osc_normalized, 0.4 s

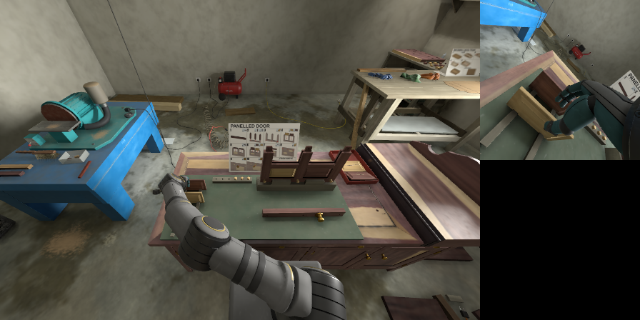R 492 424 130, 0 0 -100, 100 0 0, 40, tips 12 13 105, 20 66 106, 5 65 105. Base. Head 0 45. Camera 21 160 806, 71 0 -71, 0 -100 0

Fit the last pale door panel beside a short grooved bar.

[0.004, -0.007, -0.171, 0.000, 0.000, 0.000, 0.21, -0.001, 0.025, -0.003, 0.002, -0.016, 0.002, 0.003, -0.014, -0.003, 0.000, 0.000, 0.000, 0.000, 0.000]
